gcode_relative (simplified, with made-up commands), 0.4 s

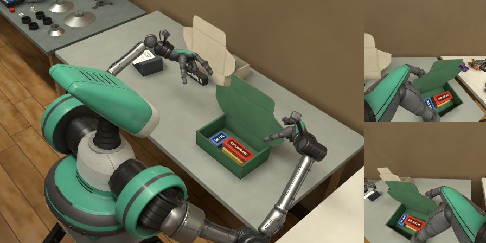R 587 -198 1054, -11 80 -59, 99 13 -1, 96, tips 15 -12 123, 23 104 125, 6 106 125, -10 40 70, -22 38 62. L 583 190 1057, -12 -80 -59, -99 15 0, 96, tips 16 12 123, 23 -105 125, 6 -107 126, -10 -40 66, -21 -39 60. Base. Camera -352 -783 2066, 49 55 -68, 75 -66 1

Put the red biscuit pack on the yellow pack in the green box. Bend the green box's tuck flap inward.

T1 G91 G1 X11.5 Y4.4 Z5.5 A0.7 B-0.5 C0.7 S85.8
T1 M100 (thumb) 0.0 9.5 1.3
T1 M100 (index) -0.2 -12.0 0.7
T1 M100 (middle) -0.3 -9.7 0.1
T1 M100 (ring) -0.2 -0.1 -3.4
T1 M100 (little) 0.9 -0.3 -0.9
T2 G91 G1 X11.6 Y-4.4 Z5.5 A-0.8 B-0.5 C-0.5 S80.9
T2 M100 (thumb) -0.5 -13.9 1.4
T2 M100 (index) 0.4 11.4 1.6
T2 M100 (middle) 0.4 10.5 0.1
